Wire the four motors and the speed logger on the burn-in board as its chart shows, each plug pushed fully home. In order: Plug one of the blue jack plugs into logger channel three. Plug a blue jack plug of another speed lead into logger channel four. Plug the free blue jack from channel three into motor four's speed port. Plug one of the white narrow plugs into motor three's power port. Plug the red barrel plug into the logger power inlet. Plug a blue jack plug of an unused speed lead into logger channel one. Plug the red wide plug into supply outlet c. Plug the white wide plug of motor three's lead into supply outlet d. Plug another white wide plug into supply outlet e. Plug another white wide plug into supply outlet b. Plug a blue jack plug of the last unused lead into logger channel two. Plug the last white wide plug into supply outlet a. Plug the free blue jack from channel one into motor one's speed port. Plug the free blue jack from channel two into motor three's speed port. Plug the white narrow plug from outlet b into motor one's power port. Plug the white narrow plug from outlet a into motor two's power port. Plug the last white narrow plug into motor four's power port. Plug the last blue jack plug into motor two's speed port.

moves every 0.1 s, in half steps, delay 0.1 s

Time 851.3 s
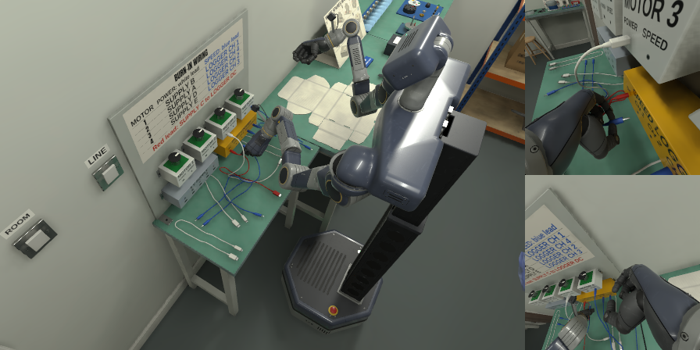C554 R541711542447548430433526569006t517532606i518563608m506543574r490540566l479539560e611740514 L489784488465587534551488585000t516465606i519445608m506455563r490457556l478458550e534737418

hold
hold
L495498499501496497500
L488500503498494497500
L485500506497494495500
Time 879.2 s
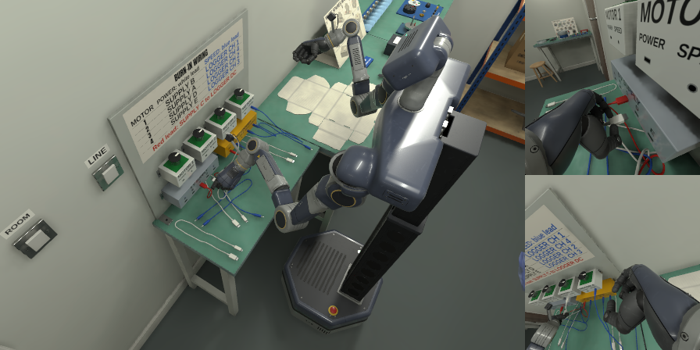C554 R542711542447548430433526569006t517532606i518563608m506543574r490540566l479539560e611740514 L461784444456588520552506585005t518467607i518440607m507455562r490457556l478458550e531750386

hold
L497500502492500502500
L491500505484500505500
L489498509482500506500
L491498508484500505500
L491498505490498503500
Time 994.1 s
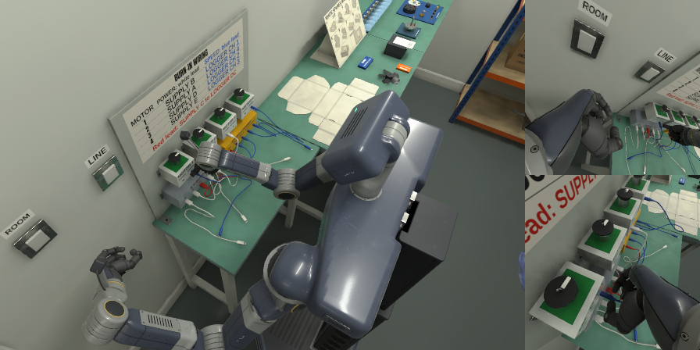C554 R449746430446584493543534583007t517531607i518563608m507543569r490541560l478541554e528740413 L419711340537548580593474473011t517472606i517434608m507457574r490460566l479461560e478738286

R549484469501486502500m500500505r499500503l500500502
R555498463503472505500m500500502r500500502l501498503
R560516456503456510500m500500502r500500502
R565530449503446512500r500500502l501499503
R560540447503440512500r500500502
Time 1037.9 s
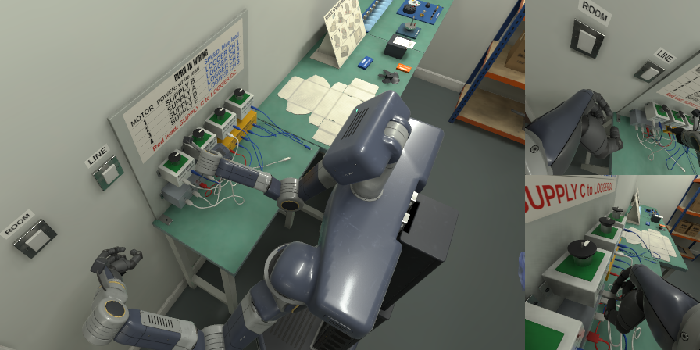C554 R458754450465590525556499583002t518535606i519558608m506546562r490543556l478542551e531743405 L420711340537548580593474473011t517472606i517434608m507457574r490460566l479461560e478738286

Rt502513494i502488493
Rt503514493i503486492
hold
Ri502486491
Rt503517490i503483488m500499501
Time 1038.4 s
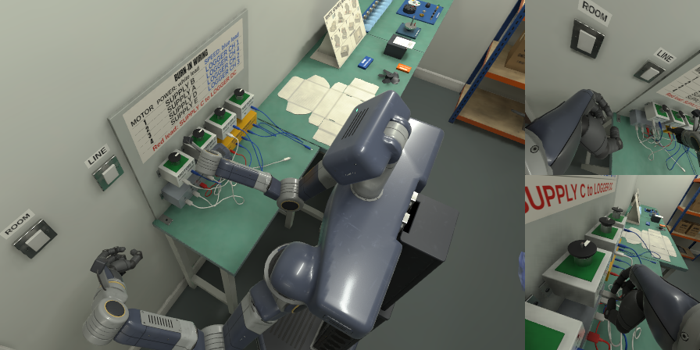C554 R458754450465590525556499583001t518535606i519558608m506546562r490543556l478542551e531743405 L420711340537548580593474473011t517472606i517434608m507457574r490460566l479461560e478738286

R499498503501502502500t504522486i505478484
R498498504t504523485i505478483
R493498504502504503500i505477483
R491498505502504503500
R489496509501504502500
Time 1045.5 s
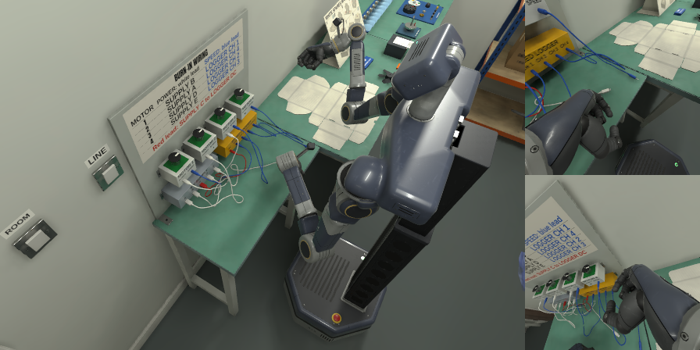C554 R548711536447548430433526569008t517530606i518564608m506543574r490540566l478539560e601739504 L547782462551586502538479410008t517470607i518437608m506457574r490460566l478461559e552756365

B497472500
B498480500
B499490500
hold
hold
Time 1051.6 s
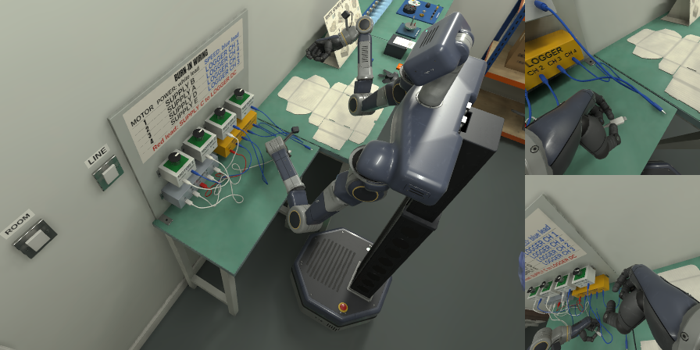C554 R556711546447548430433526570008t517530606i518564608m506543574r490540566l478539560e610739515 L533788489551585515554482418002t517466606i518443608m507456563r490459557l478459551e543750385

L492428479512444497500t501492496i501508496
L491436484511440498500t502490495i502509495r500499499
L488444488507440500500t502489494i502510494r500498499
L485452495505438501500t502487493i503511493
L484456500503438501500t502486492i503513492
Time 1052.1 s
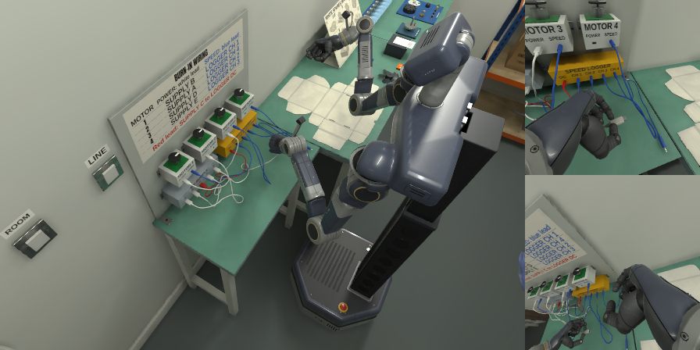C554 R556711546447548430433526570008t517530606i518564608m506543574r490540566l478539560e610739515 L530770486534581547589488457002t518466606i519443608m507455563r490457556l478458551e558755380

L481460504500438500500
L477464509498438501500t502486492i500514491
L474466515497438499500e439472570
L472466519496436498500e440462584
L467470524497436495500e453454594
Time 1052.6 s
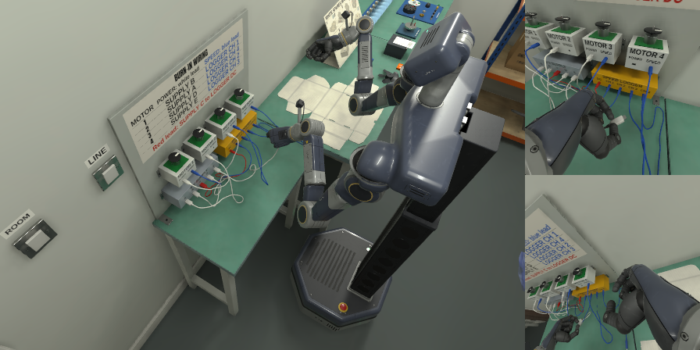C554 R556711546447548430433526570008t517530606i518564608m506543574r490540566l478539560e610739515 L521759489498582558597488521002t518465606i518443608m507455563r490457556l478458551e547750396

L465472527496438493500
L459474533495440491500
L455476538497442490500
L451484540498448489500
L452492537498456489500
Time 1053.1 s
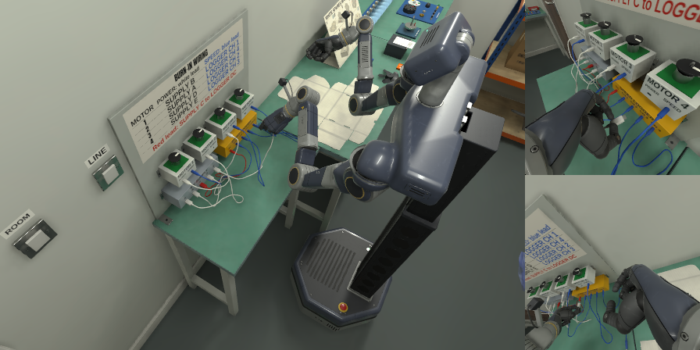C554 R556711547447548430433526570008t517530606i518564608m506543574r490540566l478539560e610739514 L508753499475585547569482570002t518465606i518443608m507455563r490457556l478458551e542734423

L456498532499466491500
L463504524501476495500
L474506515501484497500
L483506507502490499500
Lt501487493i503512493
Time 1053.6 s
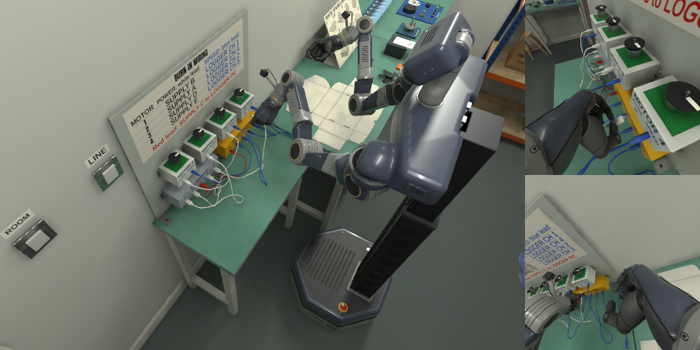C554 R556711546447548430433526570008t517530606i518564608m506543574r490540566l478539560e610739514 L499754506470586540551479583002t518465606i518443608m507455563r490457556l478458551e543722434

L498500497t501491495i502509495
Lt501494497i499507496
Lt500497499i497502499
Lt501496499i500504498
Lt500500503i500501502m500501512r500503510l501503509
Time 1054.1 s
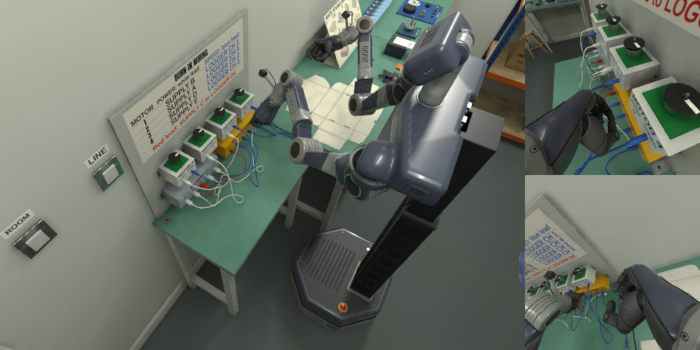C554 R556711546447548430433526570008t517530606i518564608m506543574r490540566l478539560e610739514 L498754506469586541551479584000t518459603i519448606m507455563r490457556l478458551e543721434

Lt500499503
Lt500498502
Lt500498499i500503498m499500502
Lt500497498i500504498m500500497r500500497l500500498
L504498495t500498498r500500497
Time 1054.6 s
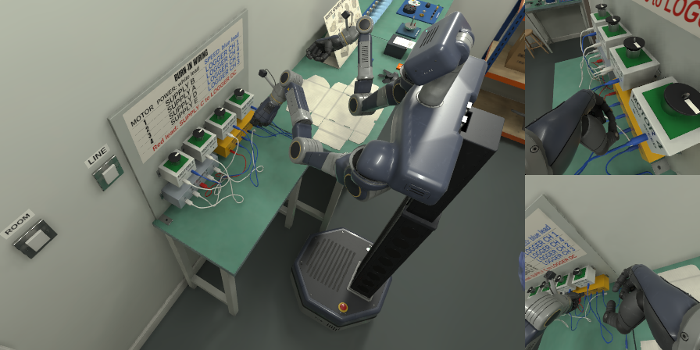C554 R556711546447548430433526570008t517530606i518564608m506543574r490540566l478539560e610739514 L498754506469586541551479584000t517459606i519448608m506456573r490460565l479461559e543721434

L509498492m500500497r500500497l501500497
L508500491t501498499m500500497r500499498l501499498
L503500494m500500497r500499498
Ll500499499
Li501502499
L506496490501502502500t500499499i500500499
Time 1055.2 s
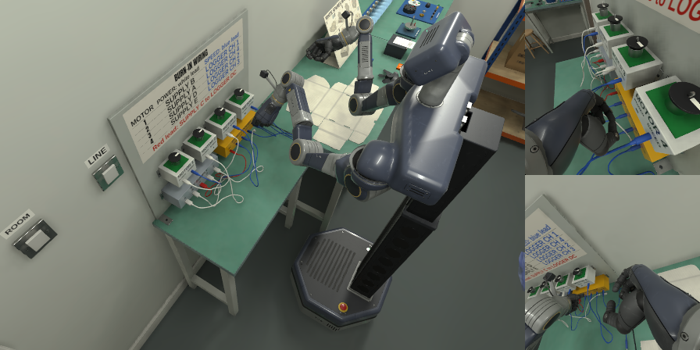C554 R556711546447548430433526570008t517530606i518564608m506543574r490540566l478539560e610739514 L499754505469586541551479584000t517460606i519449608m507456568r490459561l479460555e543723433

L513488479502506503500t500504500i499494500m500500502r500500502l500500502
L515480459502510503500t500510501i498488500r500502503l500501504
L511472440505516504500t500511502i498487500m500500502r500502503l500501504
L503464422506520506500m500500502r500500502l500500502
L495460408507524508500t500503499m500500502r500500502l500500501
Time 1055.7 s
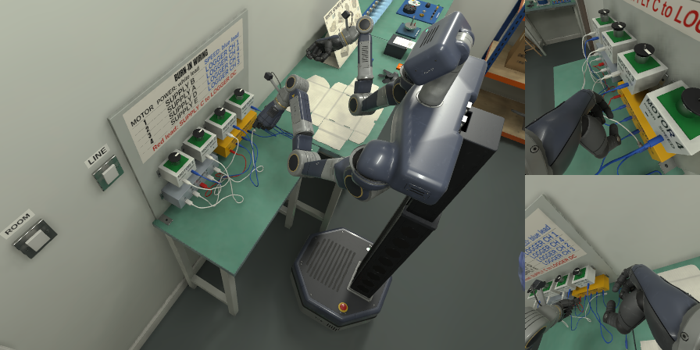C554 R556711547447548430433526570008t517530606i518564608m506543574r490540566l478539560e610739514 L502749495471584546560478577009t517470607i518436608m507456571r490461564l479461559e541734421

L488458400509528508500m500500503r500499501
L484458396512530509500i500501500r500500501
L480458398512532509500e504542403
L477460400512534509500
L475460401513534506500
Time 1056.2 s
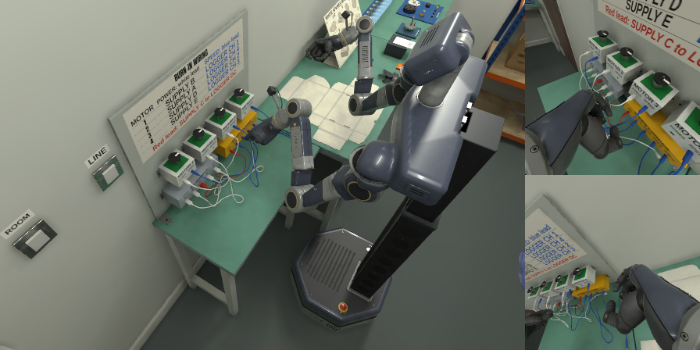C554 R556711546447548430433526570008t517530606i518564608m506543574r490540566l478539560e610739514 L499739471478577560578477558011t517471606i517435608m507456574r490460566l478461560e540745399

L473460402515534505500
L470460404515534505500
L468462405516534504500
L467462404516536504500
L465462405515536503500
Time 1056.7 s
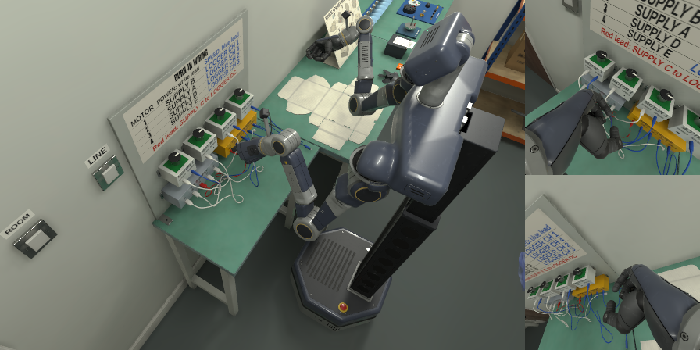C554 R556711546447548430433526570008t517530606i518564608m506543574r490540566l478539560e610739515 L490726443499565576594475522011t517471606i517435608m507456574r490460566l478461560e548752379

L462462407516534500500e465484460
L460462408515534498500
L460462412513530499500
L463466424513526499500
L467472439511522498500
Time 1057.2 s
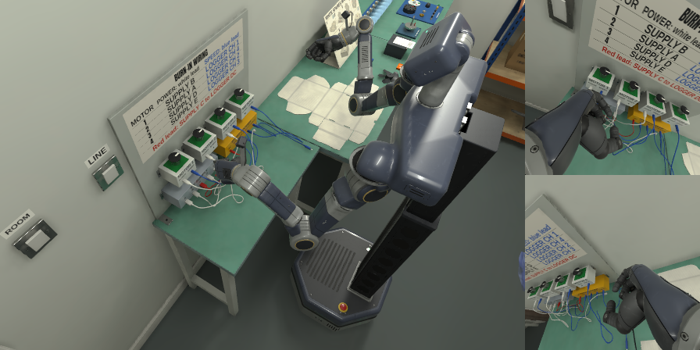C554 R556711546447548430433526570008t517530606i518564608m506543574r490540566l478539560e610739515 L481717420522555580596475492011t517471606i517435608m507456574r490460566l478461560e539747371

L469478455508518498500e462468471
L475484473506514499500e474472471
L481492488503510498500e482480478
L489496497502506499500e488488488
L497498499
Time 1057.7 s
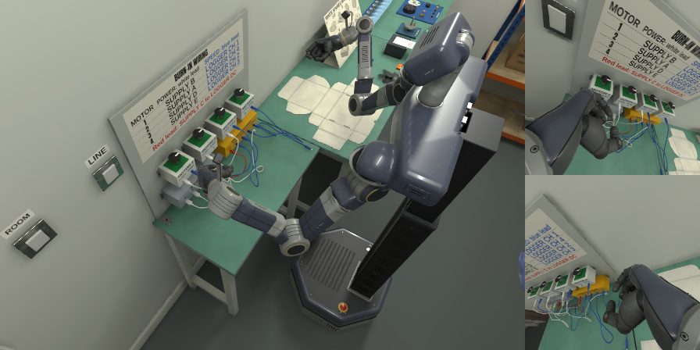C554 R556711546447548430433526570008t517530606i518564608m506543574r490540566l478539560e610739514 L473711409536549580593474474011t517471606i517435608m507456574r490460566l478461560e530739363

hold
hold
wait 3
L503500501
hold
hold
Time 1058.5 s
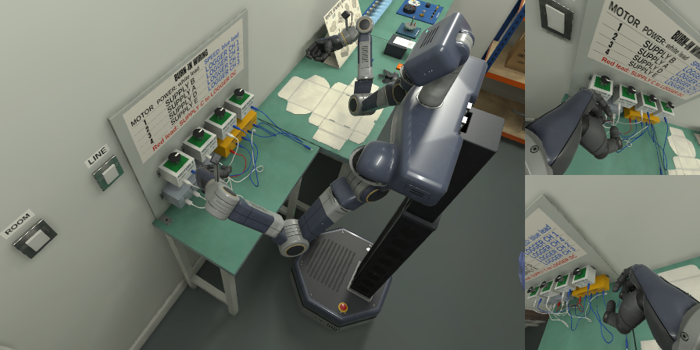C554 R556711546447548430433526570008t517530606i518564608m506543574r490540566l478539560e610739514 L472711410536549579593474473011t517471606i517435608m507456574r490460566l478461560e529739363

hold
R501500481502498499500e509506495
R497504463e519514489
R487510445503496498500e526522480
R479516431505494497500e530524476
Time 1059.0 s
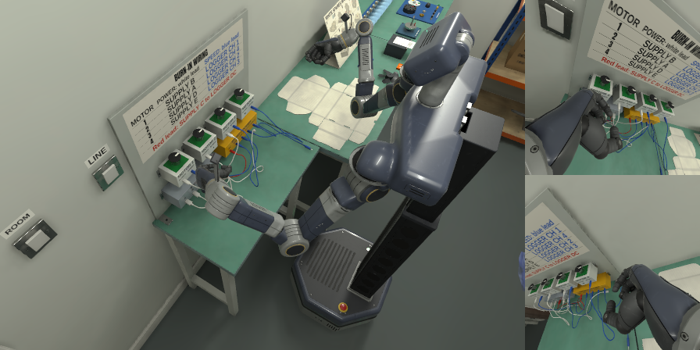C554 R554713539449550430432526569008t517530606i518564608m506543574r490540566l478539560e613742512 L472711410536549579593474473011t517471606i517435608m507456574r490460566l478461560e529739363

R468522417508492498500e537526472
R457530407508492498500e526528464
R452536405507490496500
R448540407509488495500 L502498499
R448544410513488495500
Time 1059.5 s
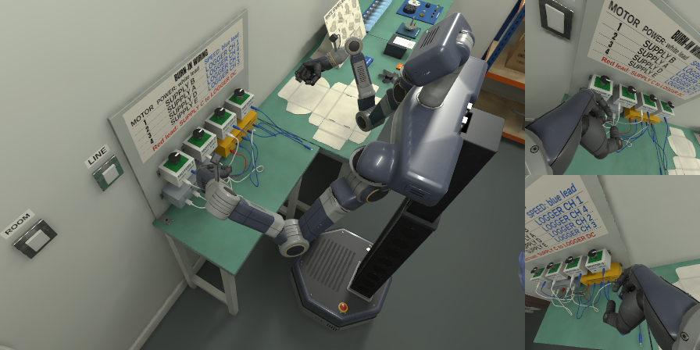C554 R543721517456556430428524565008t517530606i518564608m506543574r490540566l478539560e618748504 L472711410536549579593474473011t517471606i517435608m507456574r490460566l478461560e529739363

R448548415515486494500
R449552421519482493500
R448558426523478491500
R448564435527476491500
R449566444530472492500
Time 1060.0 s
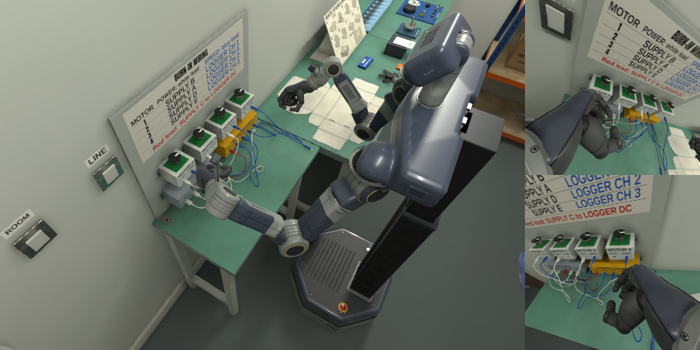C554 R527738493475573437418518554008t517530606i518564608m506543574r490540566l478539560e615752495 L472711410536549579593474473011t517471606i517435608m507456574r490460566l478461560e529739363

R451568455534470492500
R455570466538470494500
R458574476539470496500
R457574486540470497500
R456576496541470499500
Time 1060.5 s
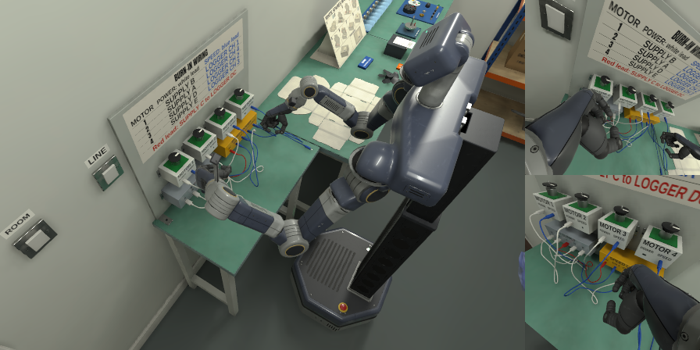C554 R516757485494591459406510534008t517530606i518564608m506543574r490540566l478539560e610750495 L472711410536549579593474473011t517471606i517435608m507456574r490460566l478461560e529739363

R456578505539472500500
R459572512532478502500
R462560515524484505500
R468546516518488503500
R474534515513492502500
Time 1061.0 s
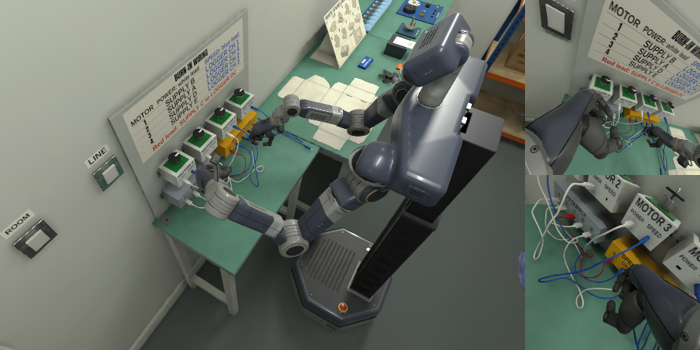C554 R503778488500599489401502513008t517530606i518564608m506543574r490540566l478539560e604748497 L472711409536549579593474473011t517471606i517435608m507456574r490460566l478461560e529739363

R482522513506496503500
R487514510504498502500
hold
R501500502501500502500
hold
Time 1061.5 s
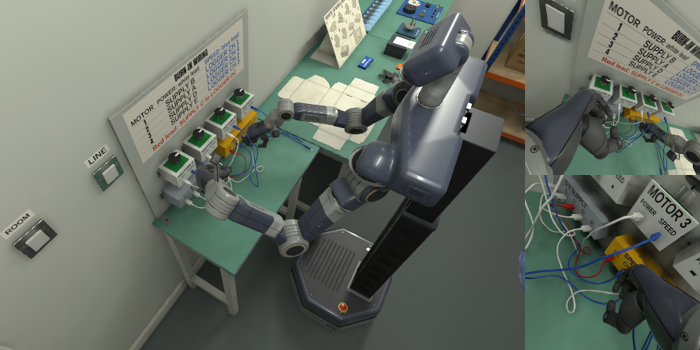C554 R499782490500600493401500510008t517530606i518564608m506543574r490540566l478539560e602747498 L472711409536549579593474473011t517471606i517435608m507456574r490460566l478461560e529739363

hold
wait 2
R504498502
R505498504
hold
hold
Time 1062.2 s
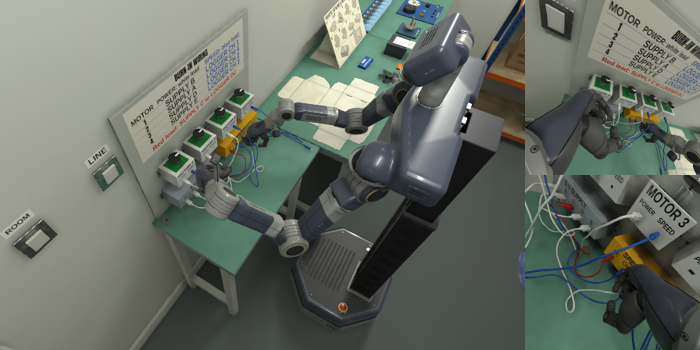C554 R500782491499600493401500511008t517530606i518564608m506543574r490540566l478539560e603747498 L472711409536549579593474473011t517471606i517435608m507456574r490460566l478461560e529739363

hold
R494502501500498500500
R485508502500496500500
R484512500
R489516502
R494516501
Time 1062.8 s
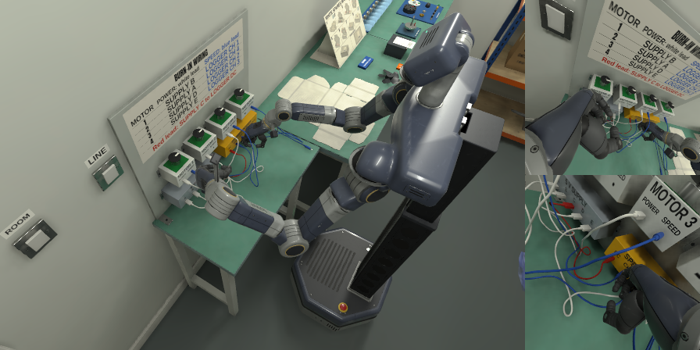C554 R497784491500600493400500509008t517530606i518564608m506543574r490540566l478539560e600746498 L472711409536549579593474473011t517471606i517435608m507456574r490460566l478461560e529739363

R498516501
R500514500
R502512499
hold
hold
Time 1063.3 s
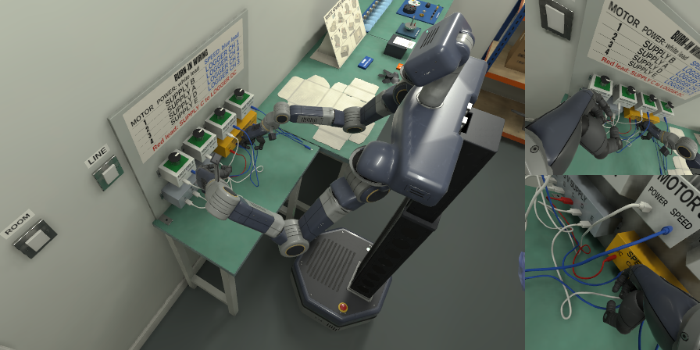C554 R496787491499600493400499509008t517530606i518563607m506543574r490540566l478539560e600746498 L473711410536549579593474473011t517471606i517435608m507456574r490460566l478461560e529739363

hold
Rt500505501i500496501
hold
Rt500504500i500495500
Ri501494500
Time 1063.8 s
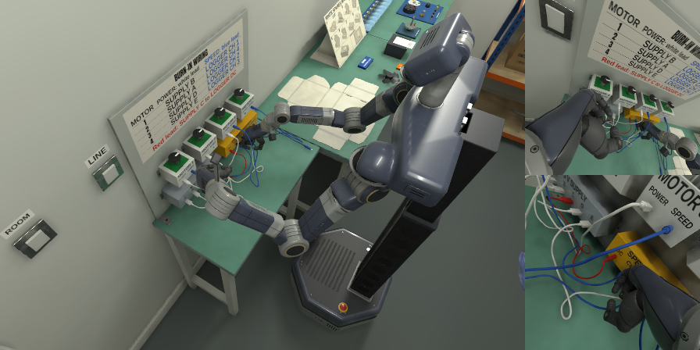C554 R496787491498600493400499509003t517534607i518560608m506543574r490540566l478539560e600746498 L472711410536549579593474473011t517471606i517435608m507456574r490460566l478461560e529739363

Rt501501500i501495500
Rt501502500i501495500
Rt500502500i501495499
Rt500503500i501495499
R503500501t499504500i500495499
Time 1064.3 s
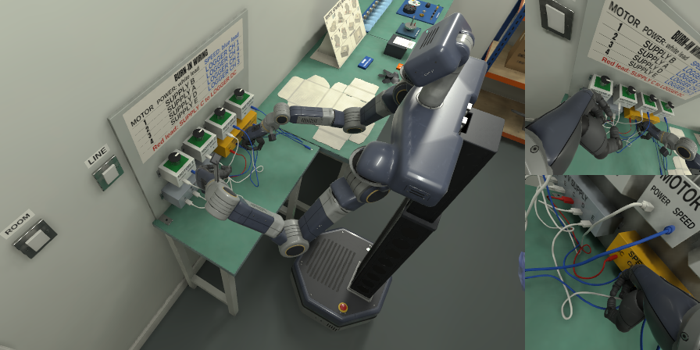C554 R496788491499600494400499509000t518537607i519552608m506543574r490540565l478539560e600746498 L472711409536549579593474473011t517471606i517435608m507456574r490460566l478461560e529739363

R505492501499502498500t499505499
R510482501498504501500t500501499i500499499
R513472499500506500500t500505496i501495496m500500499r500500499l501500499
R519466496499510498500t501509495i502492494m500500497r500500497l501500497
R522462494497514499500t501511494i502490493
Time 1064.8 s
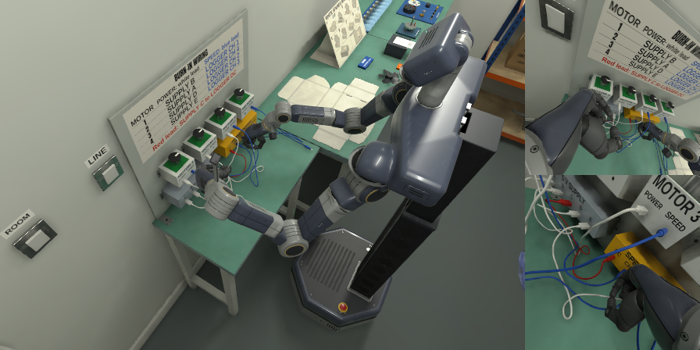C554 R497783491499600493401500513000t518538607i519551608m506543573r490540565l479539559e601747497 L472711410537549579593474473011t517471606i517435608m507456574r490460566l478461560e529739363

R525458492496520500500m500500497r500500497l501500497
R528452493492526502500m500500497r500500497
R531450494490530503500t501511493i502489493m500500497r500500497l500500498e511506496
R532448495490530503500t501513492i502488492m500500497r500500497l500500498
R529448495490532503500m500500497r500500497l500500498
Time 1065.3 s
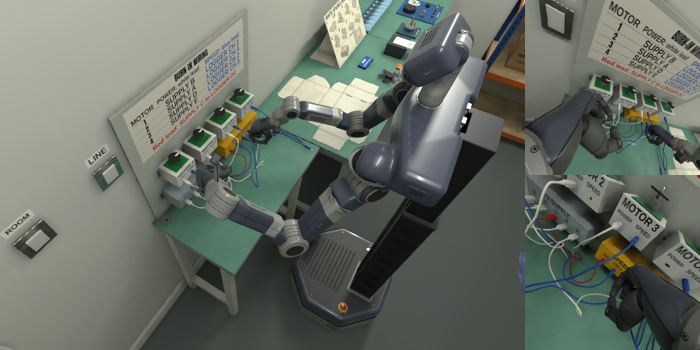C554 R503772489495599488406500533000t518538607i520551608m506544569r490540561l479539555e604749495 L472711409537548579593474473011t517471606i517435608m507456574r490460566l478461560e529739363

R528448496490532503500m500500497l500501498
R526448497489534504500m500500497r500501498l500501498
R526452497490536506500
R528462496491538508500m500501498l500501499
R531478494491542508500r499501499l500501499
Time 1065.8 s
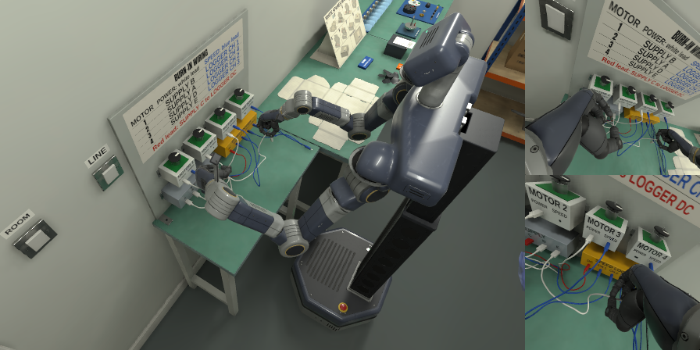C554 R511757487484597481423500564000t518538607i519551608m507544564r491541557l479541552e606750491 L472711409537549579593474473011t517471606i517435608m507456574r490460566l478461560e529739363

R533492493492544507500m500501499
R533498493493544508500r499501499
R531500494493544508500r500502499
R532502491495544507500
R532502491498546508500
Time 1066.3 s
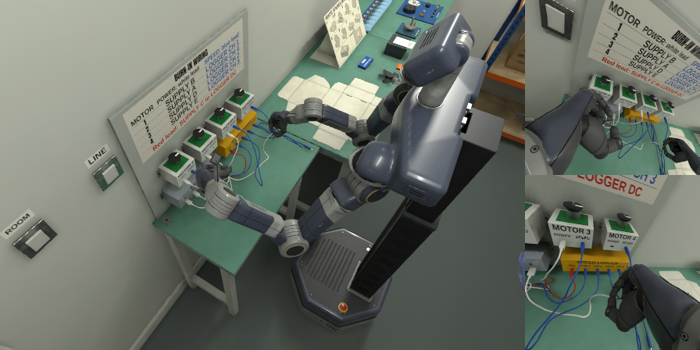C554 R518755485469594483453500588000t518538607i519551608m507545563r490542556l478542551e609753486 L472711409536549579593474473011t517471606i517435608m507456574r490460566l478461560e529739363

R532502491498546508500
R532506491498544508500
R530510492498544508500
R528514493500544507500
R526518494501540506500
